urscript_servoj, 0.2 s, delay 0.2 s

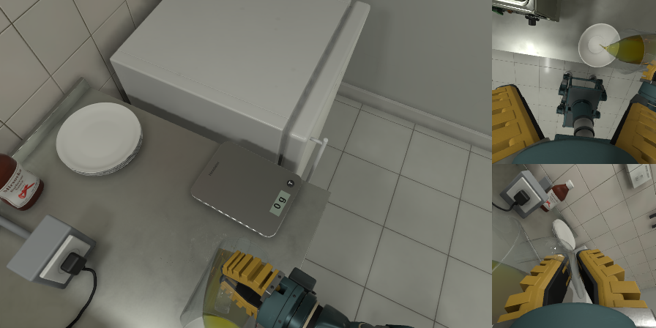R joints -66 82 -61 118 30 -46 -32, 636 -55 1035, 98 -14 -16, 9 -42 90, 7. L joints -9 30 1 84 -21 70 18, 590 160 1172, 0 0 -100, 0 -100 0, 87. Torso joints 163. Camera 591 8 1531, 19 -41 -89, -90 -44 1
servoj([-1.1522, 1.4388, -1.0607, 2.0645, 0.5281, -0.7957, -0.5639]) # right
rq_move(236) # right
servoj([-0.1601, 0.5294, 0.0124, 1.4706, -0.3740, 1.2272, 0.3135]) # left
rq_move(1) # left
set_torso([0.163])

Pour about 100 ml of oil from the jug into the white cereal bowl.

servoj([-1.1803, 1.4649, -1.0741, 2.0589, 0.5629, -0.7804, -0.5977]) # right
rq_move(251) # right
servoj([-0.1599, 0.5286, 0.0124, 1.4718, -0.3739, 1.2264, 0.3134]) # left
